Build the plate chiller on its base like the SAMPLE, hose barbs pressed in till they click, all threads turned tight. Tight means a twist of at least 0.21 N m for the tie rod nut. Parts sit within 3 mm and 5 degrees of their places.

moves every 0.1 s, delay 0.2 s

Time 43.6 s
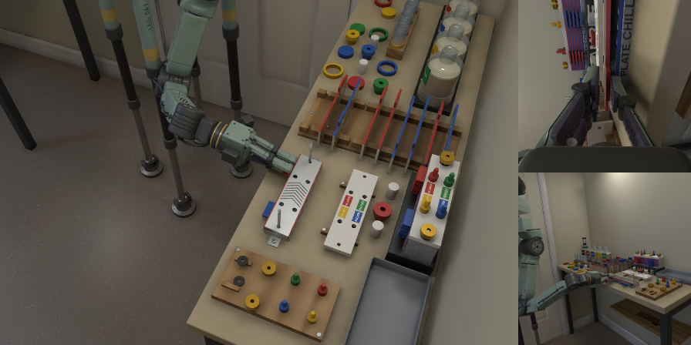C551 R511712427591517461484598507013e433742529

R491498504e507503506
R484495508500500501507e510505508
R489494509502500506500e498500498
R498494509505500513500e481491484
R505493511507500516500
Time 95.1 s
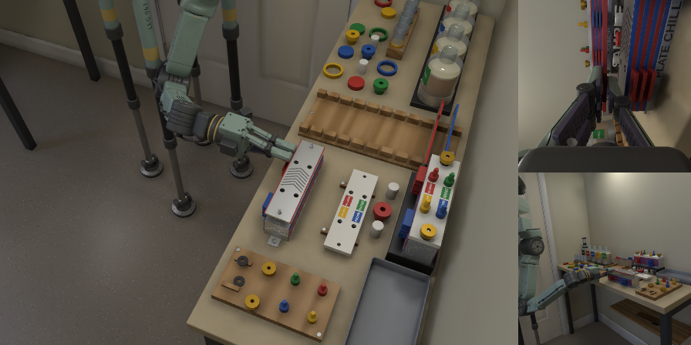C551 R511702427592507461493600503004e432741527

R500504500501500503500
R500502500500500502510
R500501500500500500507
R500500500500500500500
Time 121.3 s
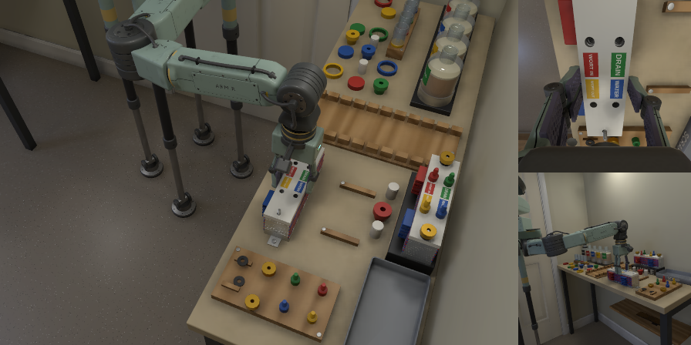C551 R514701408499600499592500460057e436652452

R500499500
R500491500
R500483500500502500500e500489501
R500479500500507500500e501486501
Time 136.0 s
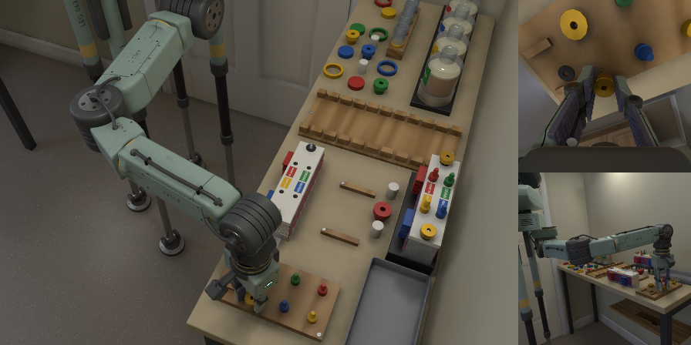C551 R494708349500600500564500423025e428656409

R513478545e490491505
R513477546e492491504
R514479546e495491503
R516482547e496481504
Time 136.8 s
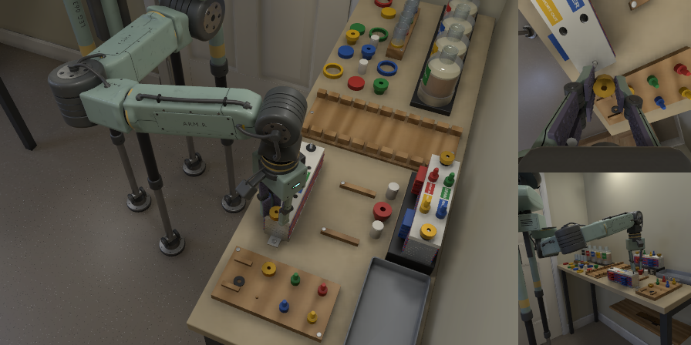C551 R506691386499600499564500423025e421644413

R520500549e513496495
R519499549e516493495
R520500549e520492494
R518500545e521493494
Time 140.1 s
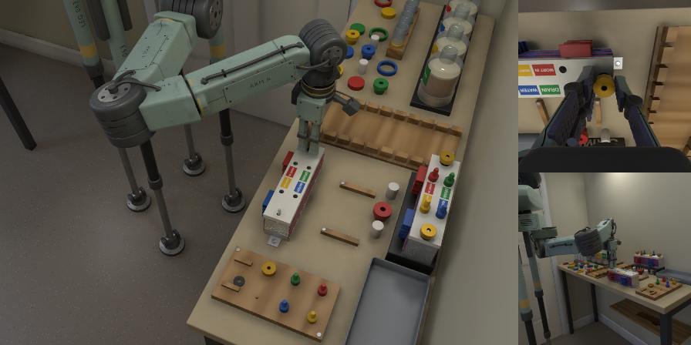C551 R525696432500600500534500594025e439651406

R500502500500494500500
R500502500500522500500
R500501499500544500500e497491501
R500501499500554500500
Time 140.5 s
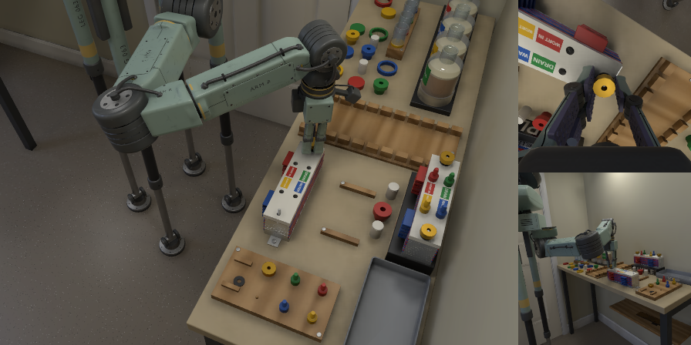C551 R524696432500600500494500600025e440653406

R500501499500556500500e496486502
R500501499500556500500
R500501499500556500500e497485503
R499501499500556500500
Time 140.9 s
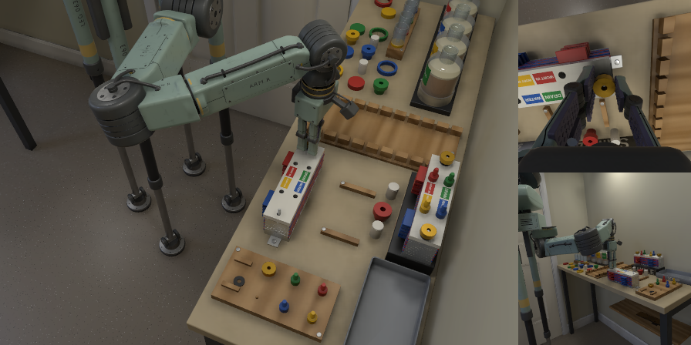C551 R525696432500600500562500578025e439649406

R499501499500557500500e496483504
R499501499500556500500
R499501499500557500500e497481505
R499501499500556500500e498486504
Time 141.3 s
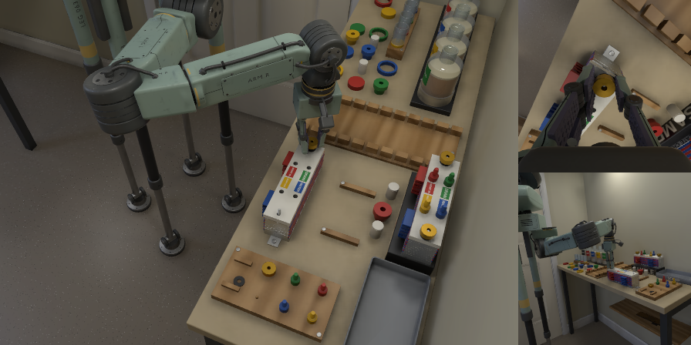C551 R525696432500600500600500507025e438642408

R498501499500555500500
R498501499500557500500
R498501500500557500500
R498501500500556501500e499480506
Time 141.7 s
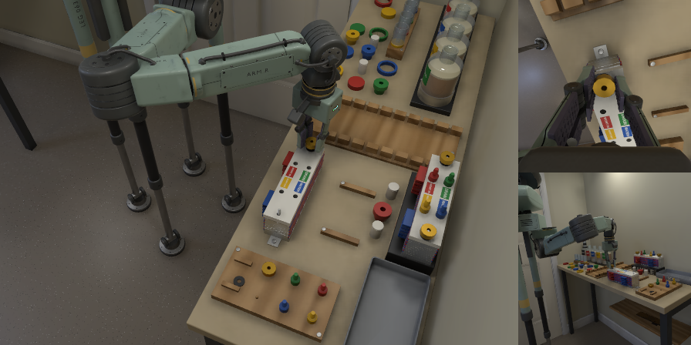C551 R525696432500600500573500431025e437636409

R498501500500557501500
R498501500500556501500e499488504
R498501500500557501500e500503499
R498501500500556500500
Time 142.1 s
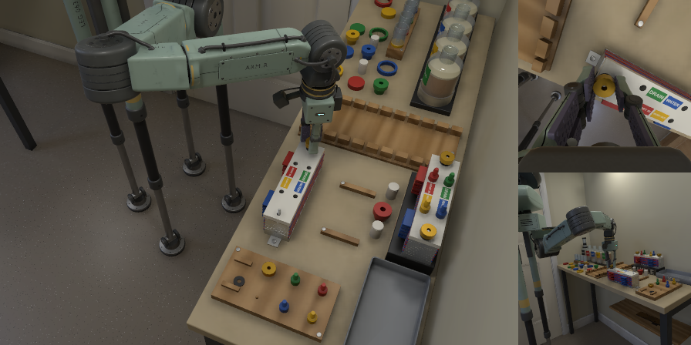C551 R525696431500600500497500400025e437629411

R499501501500556500500e500502499
R499501501500556500500e500502499
R499501501501556500500e500498501
R499501501501557500500e500501500
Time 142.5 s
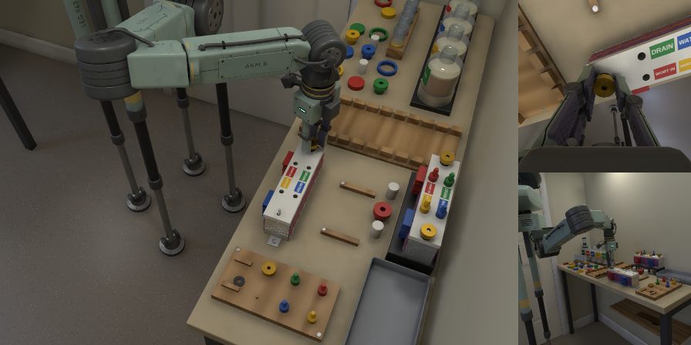C551 R525696431500600499424500436025e437629411

R499501501500556500500
R499501501500556500500e500506498
R500501500500551500500
R500501500500531500500
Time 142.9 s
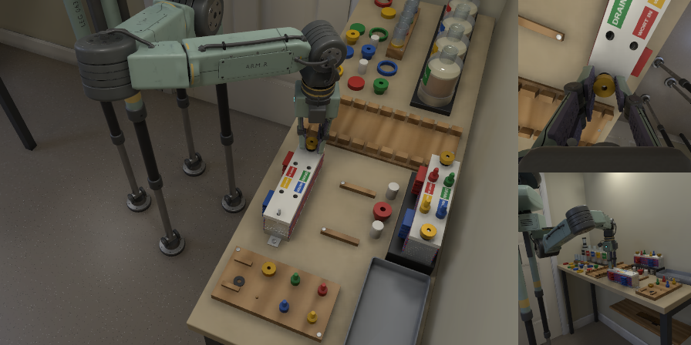C551 R525696431500600500401500514025e437628412

R500501500500512500500
hold
hold
R500501500500477500510
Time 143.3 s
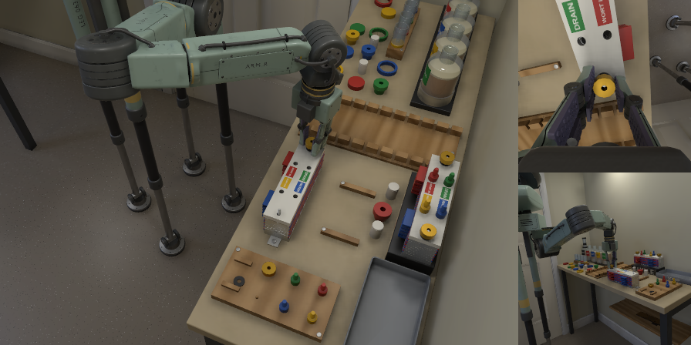C551 R524697431500600500420500559025e437629411

R500501500500454500500
R500500501500445500500e501520494
R500500500500445500500
R500500500500445500500e502516496
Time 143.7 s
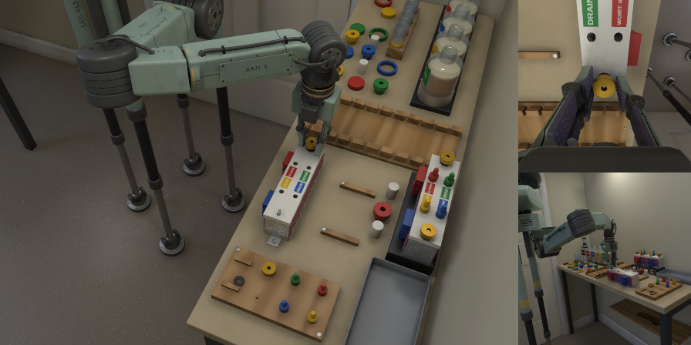C551 R524697431500600500405500530032e437633410

R500500500500446500500
R500500500500445500500
R501500500500446501500e504514496
R500500500500446501500
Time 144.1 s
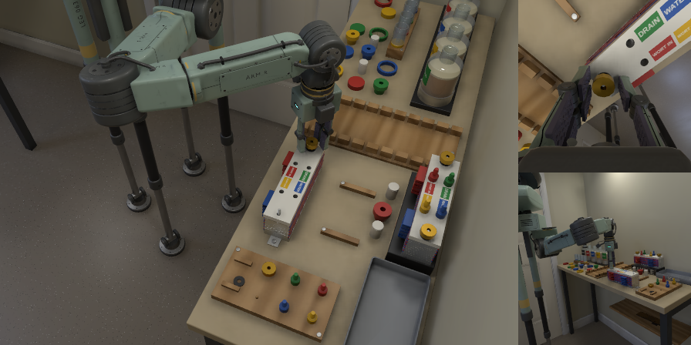C551 R524697431500600500414500449035e437641408

R500500500500446500500e502515497
R500501500500446500500
R500501500500445500500e502507499
R500500500500445500500e498494501
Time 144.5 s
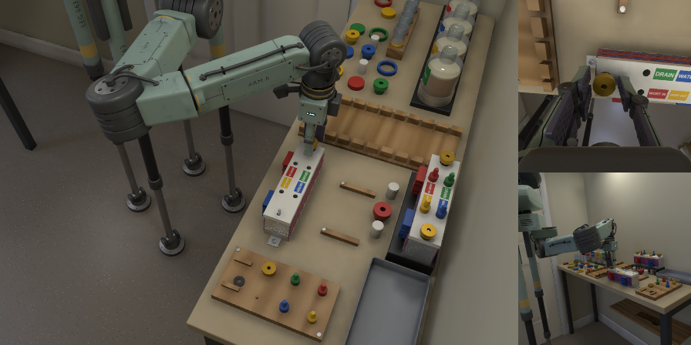C551 R524697431500600500479500402035e438648407

R500499500499446500500e500494501
R500500500500445500500
R500500500500444500500e500501500
R500500500500445500500e499493501
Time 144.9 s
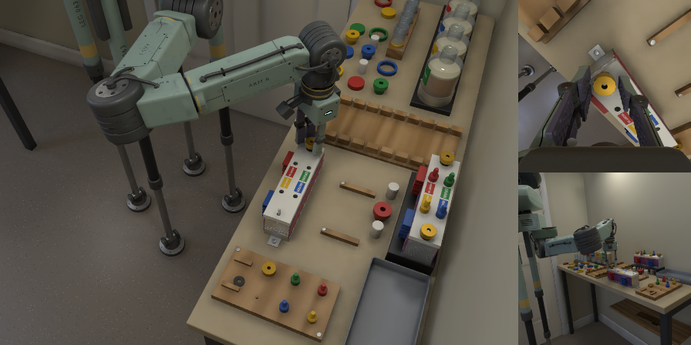C551 R524697431500600500558500418035e439649406

R500500501500445500500e500499500
R500500500500445500500e500506499
R500500500500446500500e500495501
R500500500500446500500e500495501
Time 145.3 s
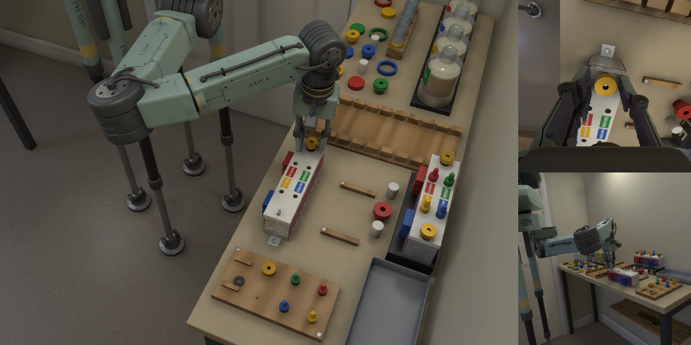C551 R524697431500600500599500488035e439649406

R500500500500445500500
R500500500500446500500e501501500
R500501500500445500500e498493501
R500500500500445500500
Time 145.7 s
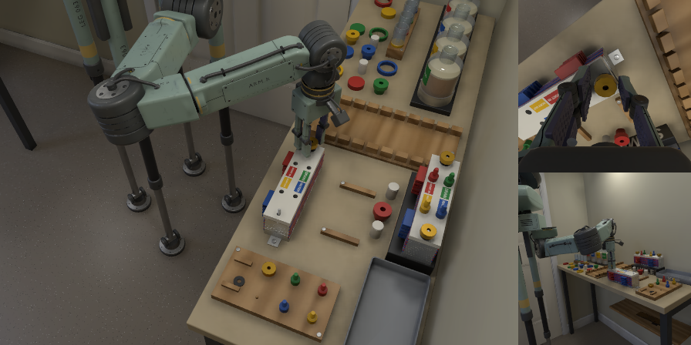C551 R524697431500600500576500565035e439650406

R500500500500452500465e502508499
R500500500500492500500
R500500500500534500500e497491501
R500500500500552500500
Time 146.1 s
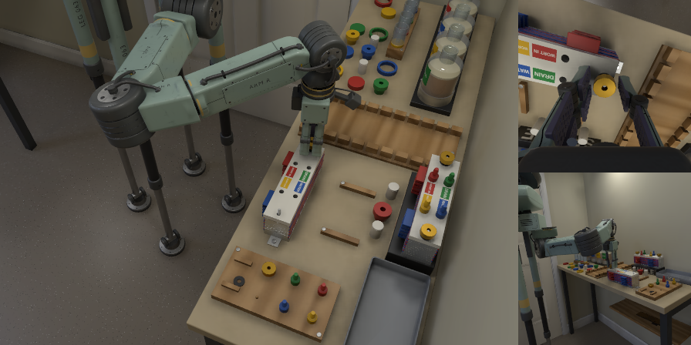C551 R525697431500600500507500600034e439651406

R500500499500554500500e497484503
R500500499500556500500
R500500499500555500500e498482504
R499500499500556500500
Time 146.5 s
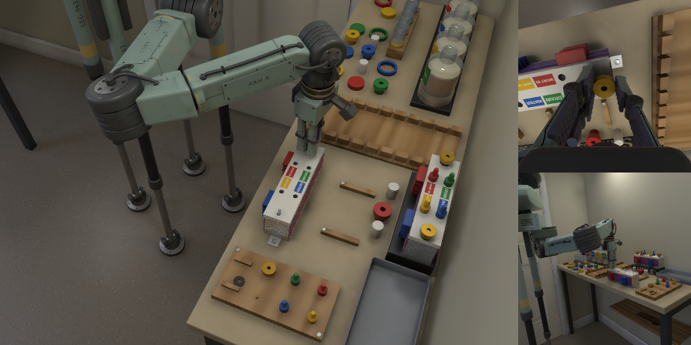C551 R525697432500600500565500576026e438646407

R499500499500555500500e497484504
R499500499500555501500
R499500499500556501500e497480505
R499499499500555500500
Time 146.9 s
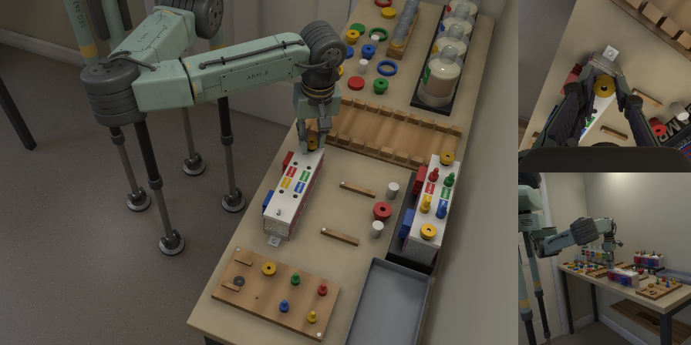C551 R525697432500600500600500503025e437639408

R498499499500555501500e499479507
R498499500500555501500e500488504
R498499500499556501500e500496501
R498499500500556500500
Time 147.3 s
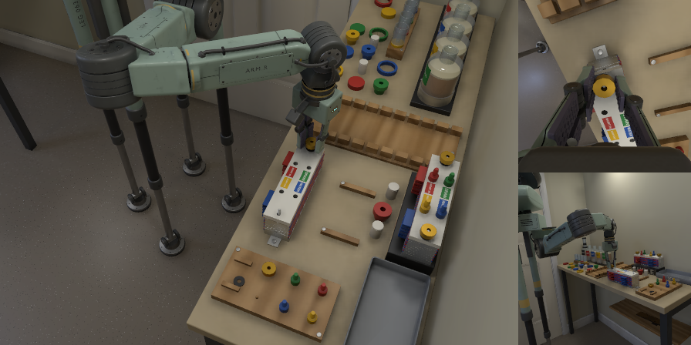C551 R525697431500600500569500428025e437631411

R498499500500555500500e499501500
R499499500500555501500
R499499500500556501500e501499500
R499499501500555500500e499501500
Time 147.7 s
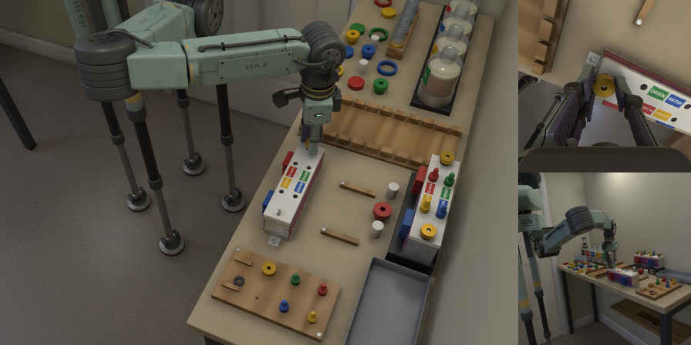C551 R525697431501600500493500400025e436630411

R499499500500554500500
R499499501500556500500e500502499
R499499500500555500500
R500499500500555500500e500502499
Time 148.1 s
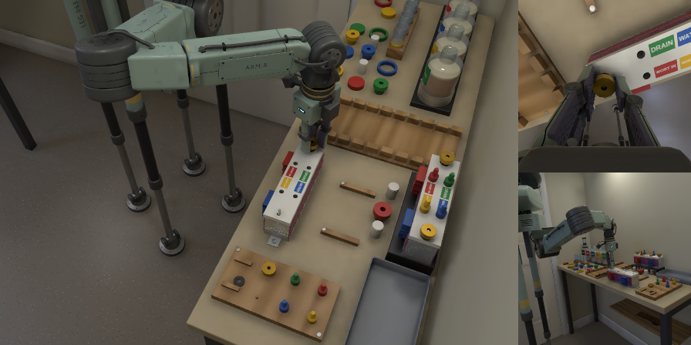C551 R525697431500600500421500439025e437629412

R500499500500555500500
R500499500500556500500e498496501
R500499500500552500500e499505498
R500499500500532500500
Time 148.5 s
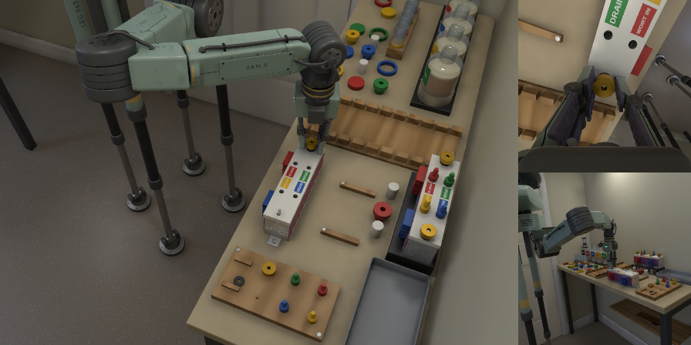C551 R525697431500600500401500517025e437629411

R500499500500511500500
hold
hold
hold
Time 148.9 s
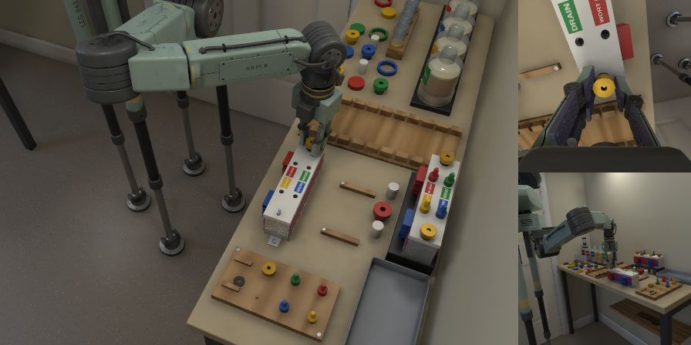C551 R525697431500600500422500562025e437630411

hold
hold
R500498500
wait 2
R500498500500477500510
R500498500500453500500
R500499500500445500500e501519494
R500501500500445500500
R500500500500446500500e502516496
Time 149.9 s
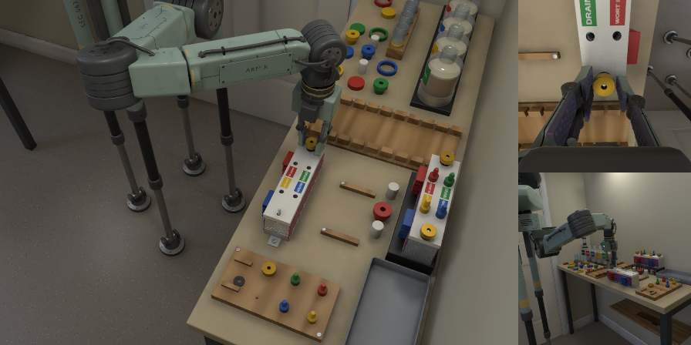C551 R525696431500600500405500532033e437634410

R500500500500446500500
R500500500500445500500
R500501500500446501500e504513497
R500501500499446501500
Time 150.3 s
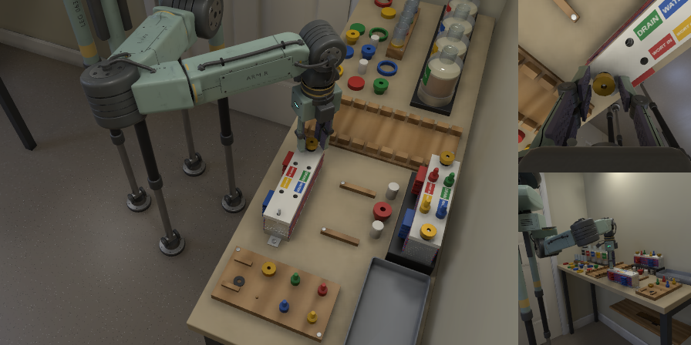C551 R525696431500600500413500451035e437642408

R500500500500445500500
R500500500500444500500e502512498
R500500500500444500500e500494501
R500500501500446500500e499493501
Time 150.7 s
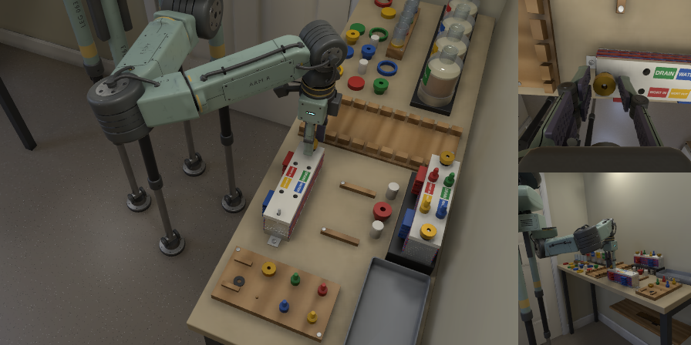C551 R525696431500600500477500403035e439649406

R500500500500446500500
R500500500500446500500e500501500
R500500500500444500500e499494501
R500500500500444500500e500500500
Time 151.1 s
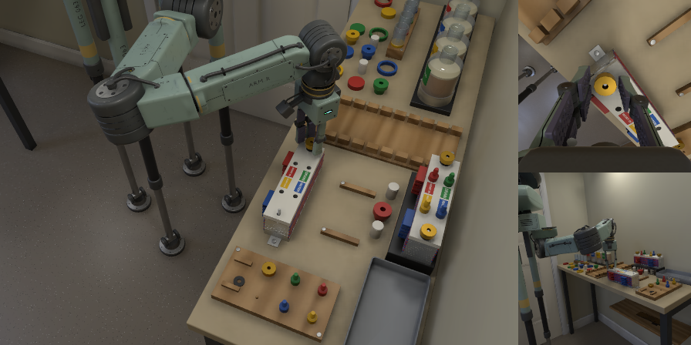C551 R524696431500600500556500417035e439650406

R500500500500446500500
R500500500500446500500e498498500
R500500500500446500500e498492501
R500500500500444500500
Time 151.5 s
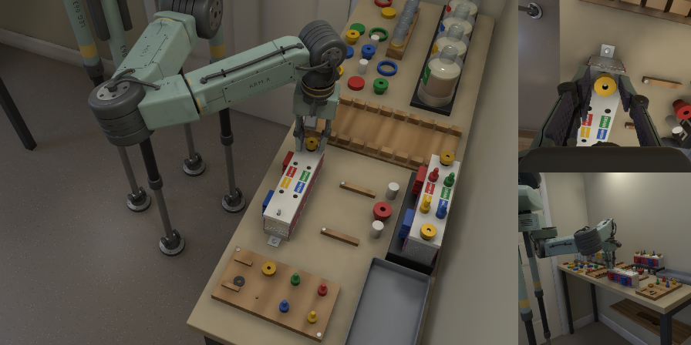C551 R525696431500600500599500488035e439651406

R500500500500445500500e499500500
R500500500500445500500e498493501
R499499500500446500500e499501500
R500500500500445500500
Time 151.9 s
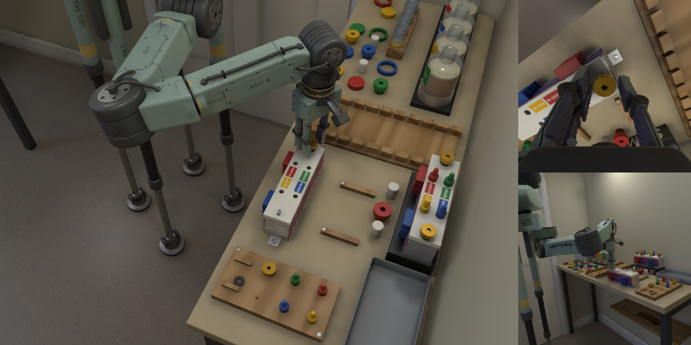C551 R525697431500600500576500565035e439649406

R501501500500453500465e502512498
R500500500500491500500
R500499500500532500500e497490501
R500500500500551500500
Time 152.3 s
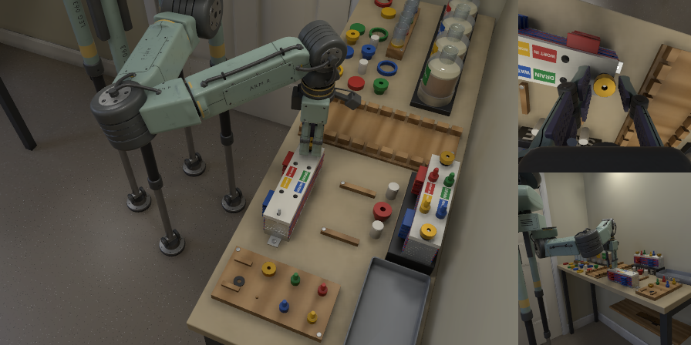C551 R525697431500600500508500600034e439652406

R500500500500555500500e497483503
R500500500500555500500
R500500499500555500500
R500500499500556500500e498482504
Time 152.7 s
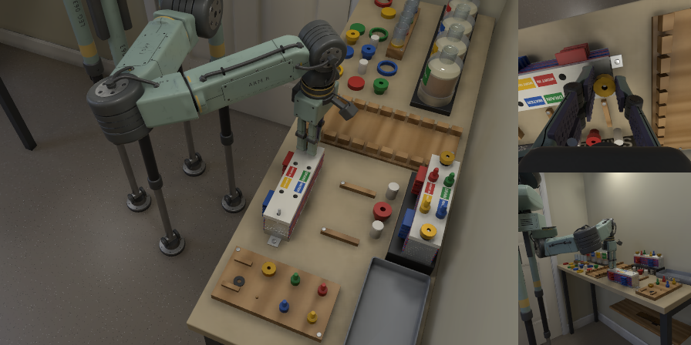C551 R524696432500600500565500576025e438647407

R500500499500556500500
R499500499500555500500e498481505
R499500499500555500500
R499500499500555500500e498483505
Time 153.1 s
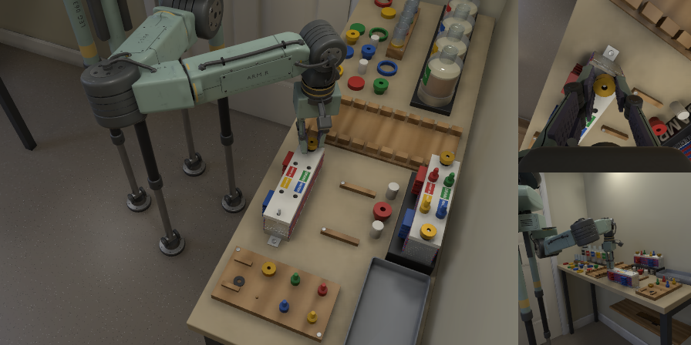C551 R525696432500600500600500502025e437640408

R499500499500555500500
R499500499500556500500e499479507
R498500499500555500500e499487505
R498500500500556500500e499499501
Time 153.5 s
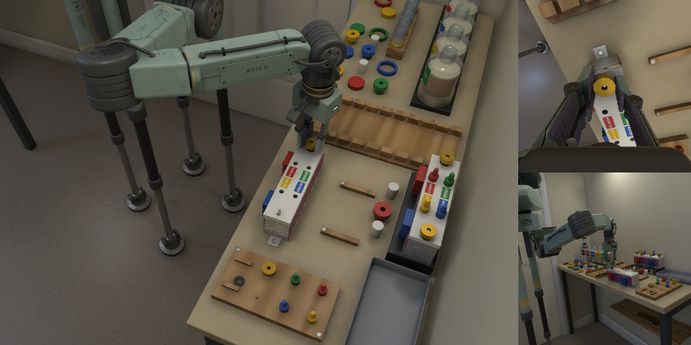C551 R525696432500600500569500428025e437633410

R498500500500555500500
R498500500500555500500e499502500
R498500500500554500500
R498500500500555500500e500503499
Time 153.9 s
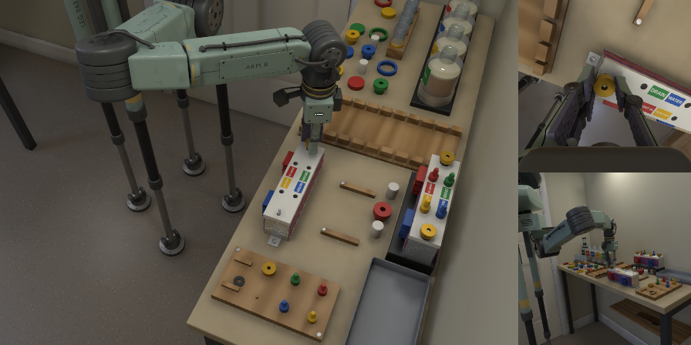C551 R525697431500600500492500400025e437629411

R498500501500556500500
R498500501500555500500e500501500
R499499501501555500500e499504499
R499499501501556500500e499500500
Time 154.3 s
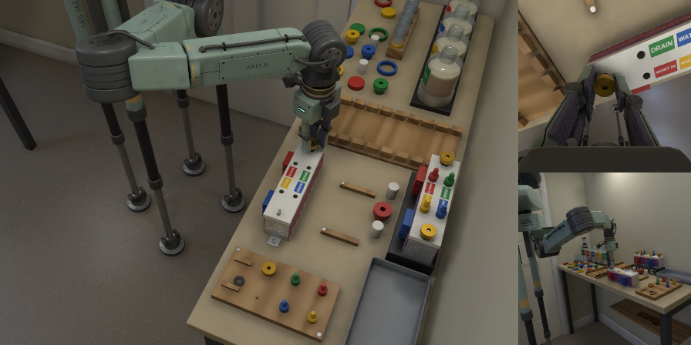C551 R525697431500600499421500439025e437629411

R499499501500555500500e499502499
R499499501500555500500
R499499501500550500500
R500499501500532500500
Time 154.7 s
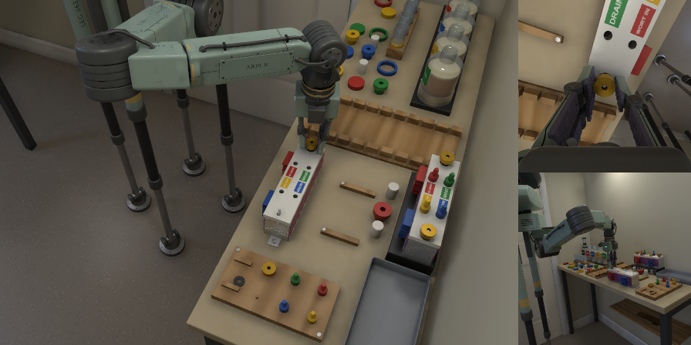C551 R525697431500600500402500518025e437630411

R500499501500511500500
hold
hold
R500499501500477500510
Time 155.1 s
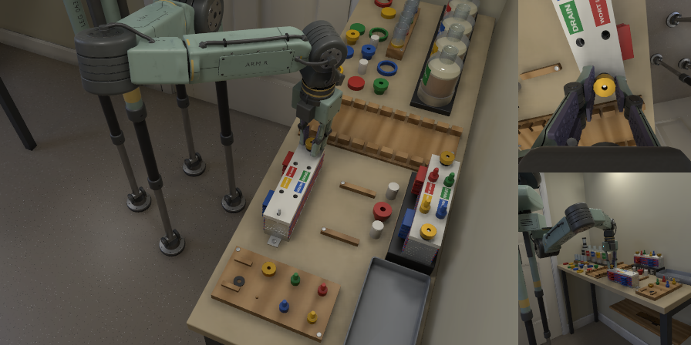C551 R525697431500600500422500562025e437627412

R500499501500454500500e499517494
R500499501500445500500
R500500500500444500500e500519494
R500501500500445500500
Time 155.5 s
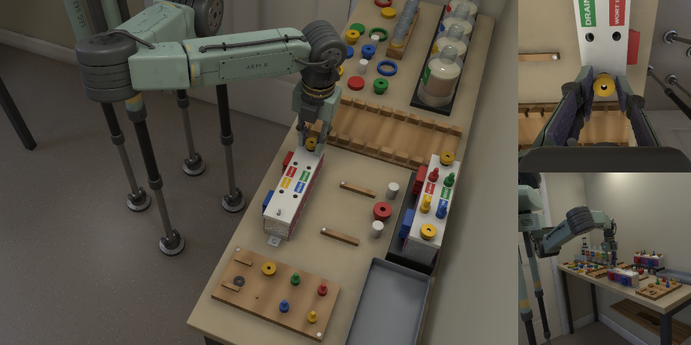C551 R525696431500600500406500533032e437630411

R500500500500445500500e501518495
R500500500500446500500
R500500500500445500500e503514497
R500500500500445501500
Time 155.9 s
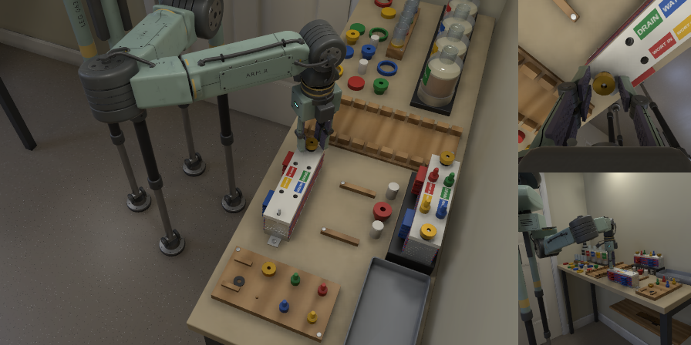C551 R524696432500600500412500452035e437639408

R500500500500445501500
R500501500500445500500e502516497
R500500500500446500500
R500500500500445500500e502507499
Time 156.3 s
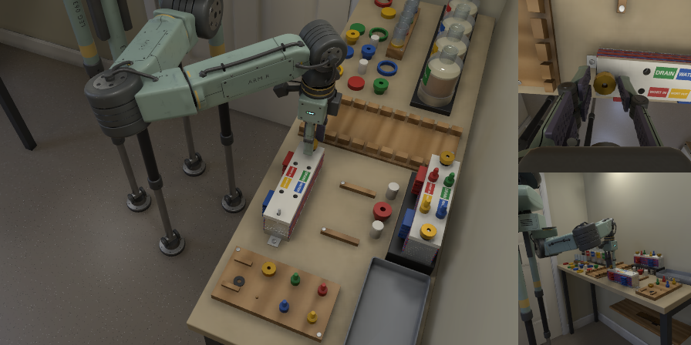C551 R524696432500600500478500403035e438646407

R501500500500446500500e499492501
R500500500500445500500
R500500500500445500500e502506499
R500501500500445500500e500500500
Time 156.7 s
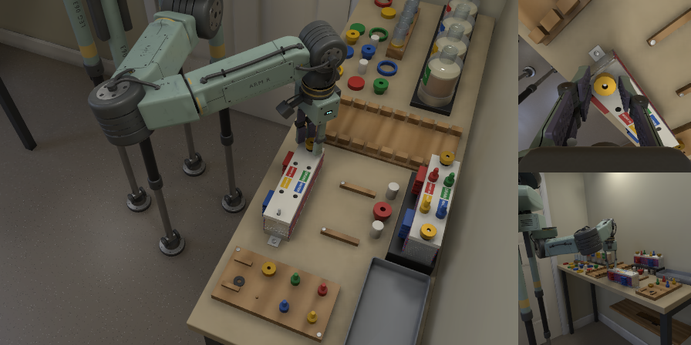C551 R525696431500600500556500417035e439648406

R500500500500446500500e498493501
R500499500500445500500
R500500500500445500500e501506499
R500501500500445500500e498493501
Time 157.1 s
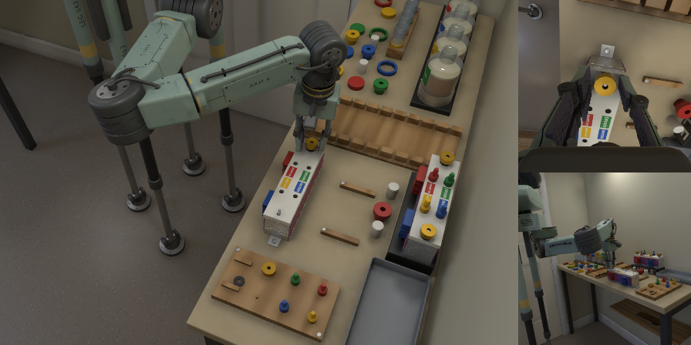C551 R524697431500600500599500487035e439648406

R500500500500446500500e499494501
R500499500500446500500
R500500500500445500500e498499500
R500500500500444500500e498493501
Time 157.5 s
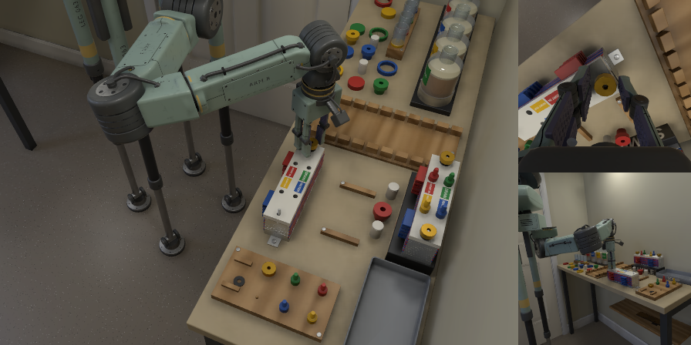C551 R524696431500600500577500564035e439648406

R499500500500453500465
R500500500500492500500e500501500
R500500500500532500500
R500500500500551500500e497486502
